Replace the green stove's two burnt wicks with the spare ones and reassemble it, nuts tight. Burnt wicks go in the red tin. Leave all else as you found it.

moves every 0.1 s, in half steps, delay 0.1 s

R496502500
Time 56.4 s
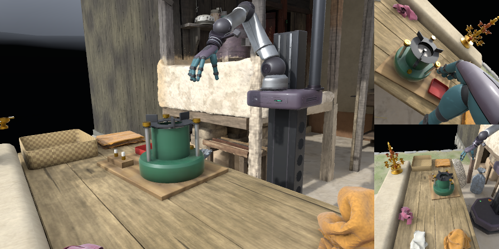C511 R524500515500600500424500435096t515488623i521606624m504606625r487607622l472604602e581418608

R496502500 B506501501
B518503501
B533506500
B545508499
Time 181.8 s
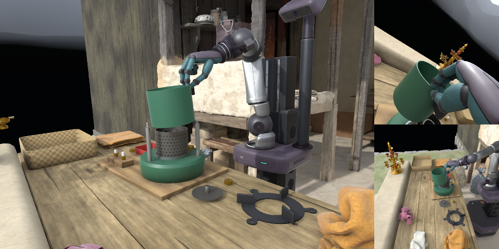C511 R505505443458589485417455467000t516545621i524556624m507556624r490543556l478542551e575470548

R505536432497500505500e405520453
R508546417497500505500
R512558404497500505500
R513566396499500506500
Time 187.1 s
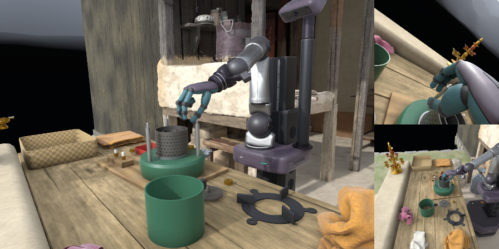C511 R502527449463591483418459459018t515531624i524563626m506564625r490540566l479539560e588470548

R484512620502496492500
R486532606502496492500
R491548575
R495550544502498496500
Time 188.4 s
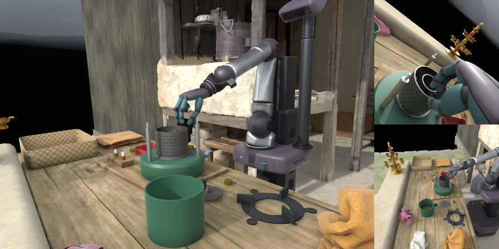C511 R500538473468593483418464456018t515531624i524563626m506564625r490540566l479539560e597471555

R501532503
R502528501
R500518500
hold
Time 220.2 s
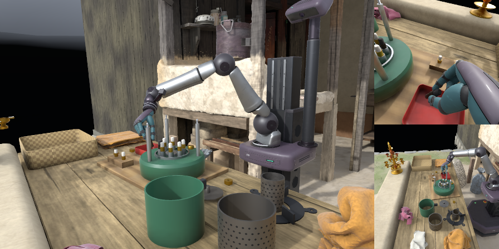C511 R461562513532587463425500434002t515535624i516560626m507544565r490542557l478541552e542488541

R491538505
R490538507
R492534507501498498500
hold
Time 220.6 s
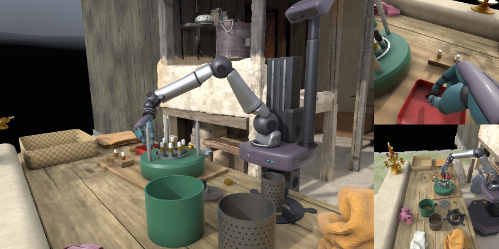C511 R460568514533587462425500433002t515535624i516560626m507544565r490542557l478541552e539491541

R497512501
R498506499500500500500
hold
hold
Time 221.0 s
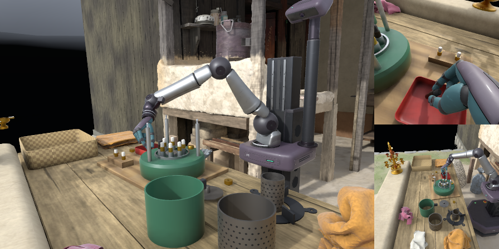C511 R460569514534587463426500433002t515535624i516560626m507544565r490542557l478541552e538491541

Rt500505498i501494498
R496500500t500502499i500498499
Rt500499500i500501500
R496498500t500497500i499504500
R495482497502500501500t500495500i499505500
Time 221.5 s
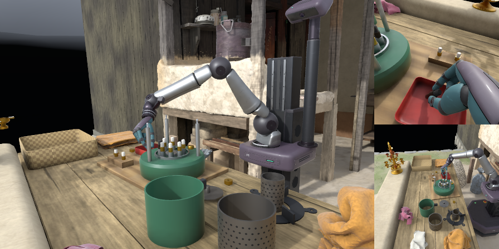C511 R460569514533587463426500433004t515533624i515561626m507544565r490542557l478541552e538491541

R490464489505500504500t500494500i499506500m500500502r500499504l500500502
R474456461514502513500i500504500l501498505
R456458433524504520500m500499507
R443468414531504528500r500500502l500500503
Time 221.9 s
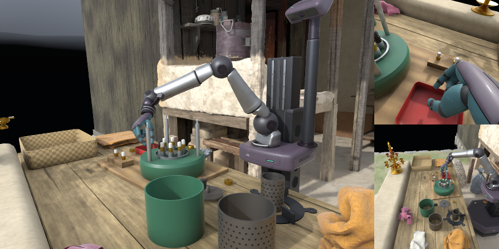C511 R457563511529590467425500434013t514527624i515567626m507544567r490541561l478540556e541489538

R439480408535506530500i500499500m500500505r500500502l500500502
R438492405534506531500
R438498405534506531500m500500502r500500502
R447508415529504527500r500500502l501500501
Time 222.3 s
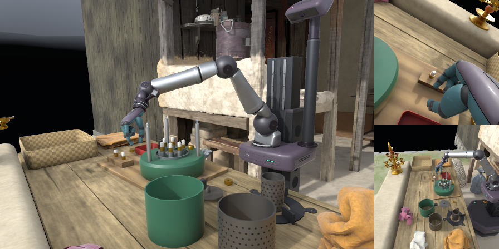C511 R446560495512598486423501436013t514527624i515566626m507543573r490541563l478540558e543492526

R458516434523504522500m499500501r500500502e508524435
R474514461514502513500l500499501
R486508482r500499501l500499501
hold
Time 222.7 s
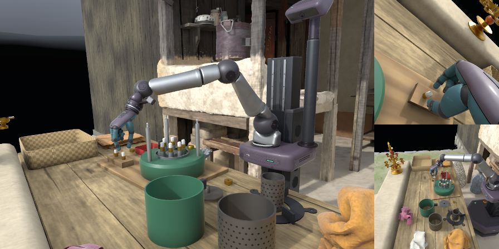C511 R439561485501600499422500437013t514527624i515566626m506543574r490541565l478539559e543496518

R496504500
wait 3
R497504501
R497506501
hold
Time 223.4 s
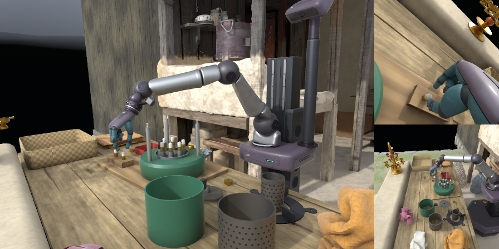C511 R439562485500600499422500438013t514527624i515566626m506543574r490540566l478539560e543496518

hold
hold
R499514502
R499524502502500501500
R499532502
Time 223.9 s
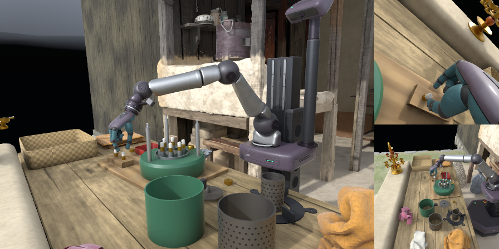C511 R439563485500600499422500438013t514527624i515566626m506543574r490540566l478539560e543496518

R497534501
R497534501
R497532501
R497522501
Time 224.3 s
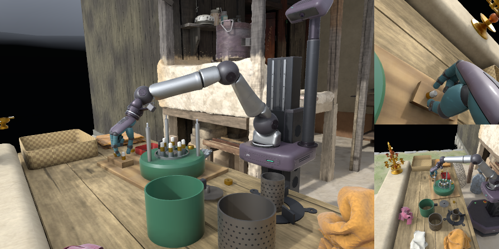C511 R439568486500600500422500438013t514527624i515566626m506543574r490540566l478539560e542497517

hold
R497506501
hold
hold
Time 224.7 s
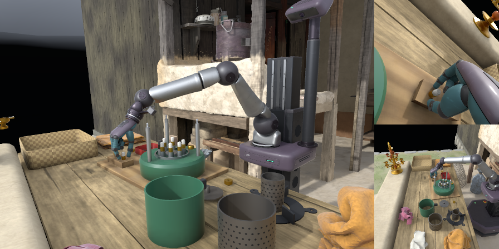C511 R439570486500600500422500438013t514527624i515566626m506543574r490540566l478539560e542497517

R496504498t500505500i500494500
hold
Rt500505500i500493500
R497504501t501505500i501493500
Rt501505500i501493500
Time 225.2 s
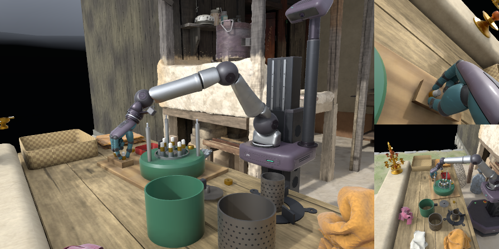C511 R439570486500600500422500438004t515532625i516559626m506543574r490540566l478539560e542497517

Rt501502499i501496498
Rt500506498i501492497m500500498r500501498l501501498
Rt500507497i501491496m501500497r500500497
Rt500509498l501500497
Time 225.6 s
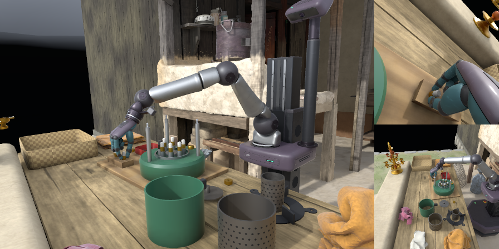C511 R439570486500600500422500438003t515533624i516558626m506543572r490540564l479540558e542497517

R497500501t501508498m500500497r500500497l501500497
R497482501m500500497r500500497
R497462501m500500497r500500497l500500498
R498444499m500500497r500501497l500500498
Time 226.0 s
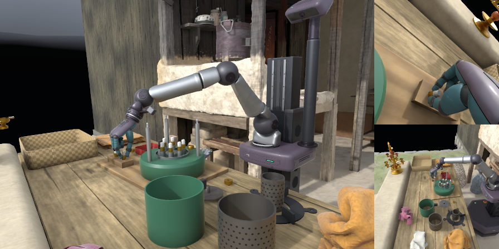C511 R439567486500600500422500438003t515533624i516558626m506543569r490540561l479539555e542496518

R501434498
R519424493m500500497l500501498
R542416491
R571418485m500501498r500501499
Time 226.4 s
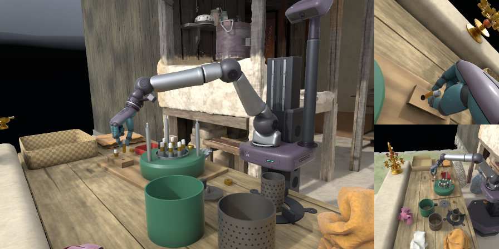C511 R442554485499600500422500438003t515533624i516558626m507544566r490541558l478540553e547492519

R593426480
R609436476e610438510
R616444475
R620454475
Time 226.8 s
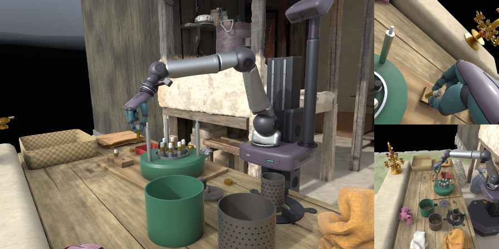C511 R461541481499600500422499438003t515533624i516558626m507545565r490542558l478540553e564481520

R623464474
R625480474
R623500474
R606530477
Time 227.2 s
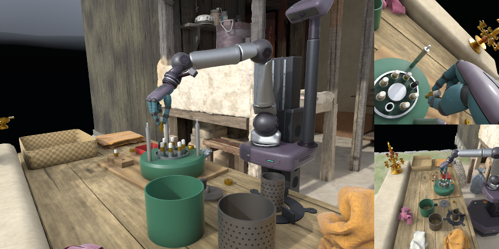C511 R483536476499600500422499438003t515533624i516558626m507545565r490542558l478540553e582474529

R582556481
R547566489
R520558494
R503538499
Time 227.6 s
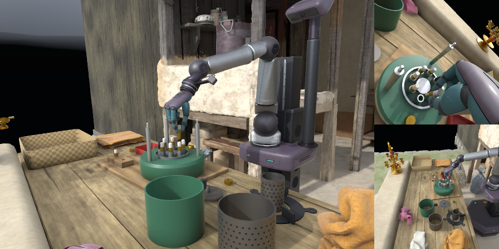C511 R495546473499600500422500438003t515533624i516558626m507545565r490542558l478540553e588472534

hold
R497508501
hold
hold
hold
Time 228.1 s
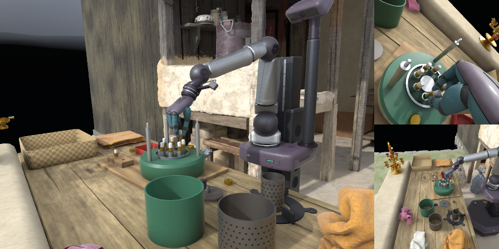C511 R495548473500600500422500438003t515533624i516558626m507545565r490542558l478540553e587472533

R496502500
hold
R495500497
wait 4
R496506503
R496508503
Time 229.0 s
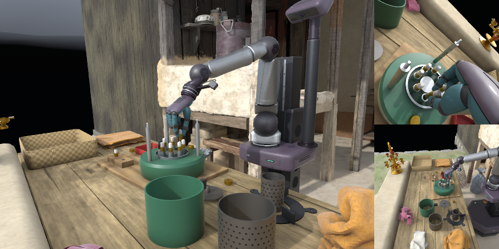C511 R495548473500600500422500438003t515533624i516558626m507545565r490542558l478540553e587472533

R496510503
R496514500
R496516500
R496516500
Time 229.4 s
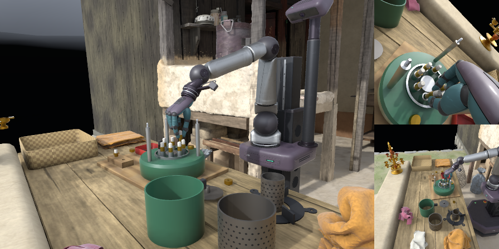C511 R495549473500600500422500438003t515533624i516558626m507545565r490542558l478540553e587472533

R497516501
R497516501
R497518501
R496518500
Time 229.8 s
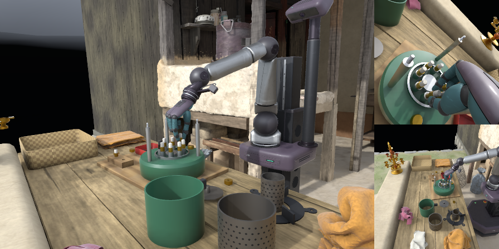C511 R495552473500600500422500438003t515533624i516558626m507545565r490542558l478540553e587472532

R496516500
R496516500
R496516500
hold
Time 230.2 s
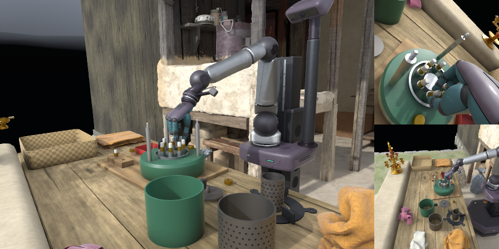C511 R495554473500600500422500438003t515533624i516558626m507545565r490542558l478540553e586473531

hold
R497504501
hold
hold
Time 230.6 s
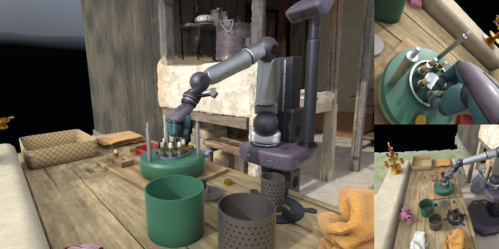C511 R495555473500600500422500438003t515533624i516558626m507545565r490542558l478540553e586473531

hold
hold
R497504501
hold
hold
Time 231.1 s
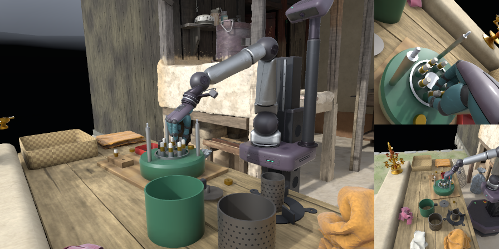C511 R495555473500600500422500438003t515533624i516558626m507545565r490542558l478540553e586473531

Rt501504499i501496499
R497502501t500499500i500499500
Rt500498500i500502500
R497498501t500496500i499504500
R497482501t500494500i499508499m500500502r500500502l500500502
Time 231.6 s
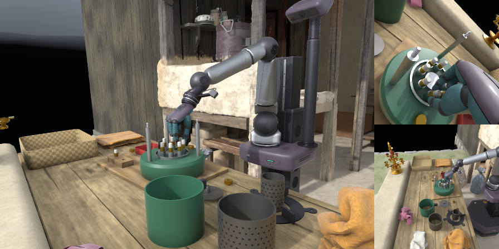C511 R495555473500600500422500438006t515531624i516560626m507545565r490542558l478540553e586473532

R494464499t500496500i499507499r500499504l500500503
R486452496500506500500i500504500m500498505
R476450491500514500500m500498505r500500504l500500503
R460464486500526500500i500499500m500500503e506510463
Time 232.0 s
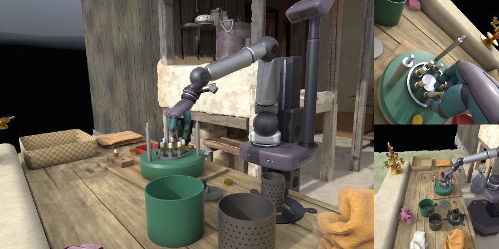C511 R494549473500600500421500439013t515527624i515567625m507543569r490541562l478540556e587472532

R446480479500536500500m500500502r500500502
R439498476500542500500m500500502r500500502l500500501
R436506477500544500500t500501500m500500502
R439512480500542500500m500500502r500500502
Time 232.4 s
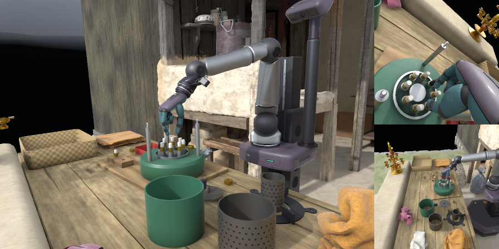C511 R485545469500600500410500457013t515527624i515566625m507543572r490541565l478540558e585477520

R447514482500536500500r500499501l501500501
R464512488500524500500m499501502
hold
R492504498l500499501
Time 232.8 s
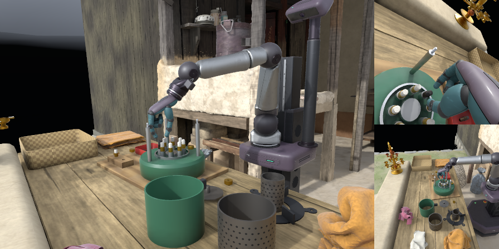C511 R477547467500600500403500476012t515528624i515566625m506543574r490540566l479540559e582481510

hold
hold
R496514498
R496524500
R496532500
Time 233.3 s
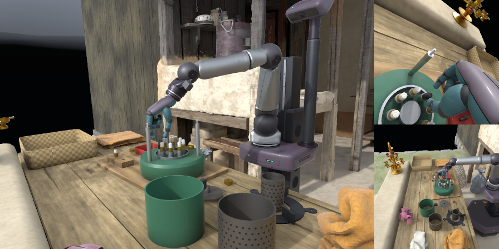C511 R477548466500600500403500477012t515528624i515566625m506544574r490540566l478539560e582482510

R497534501
R497534501
R497532501
R496522500
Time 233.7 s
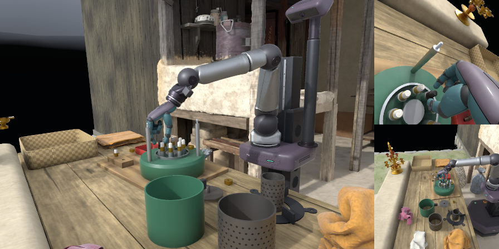C511 R477553466500600500403500477012t515528624i515566625m506544574r490540566l478539560e581483509

hold
R498506499
R498504499
hold
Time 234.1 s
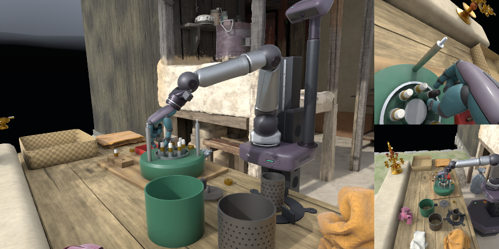C511 R477555466500600500403500477012t515528624i515566625m506544574r490540566l478539560e581483508

Rt500505500i500496500
hold
R496504500t500505500i500496500
Rt500505500i500495500
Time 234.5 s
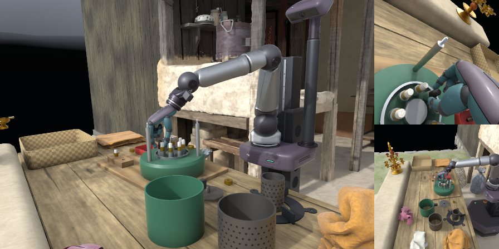C511 R477555466500600500403500477006t515532624i515563625m506544574r490540566l478539560e581483508

Rt500504500
Rt500502500i501495500
Rt500503499i500496499m500500499
Rt501507497i501493497m500500497r500500497l501500497
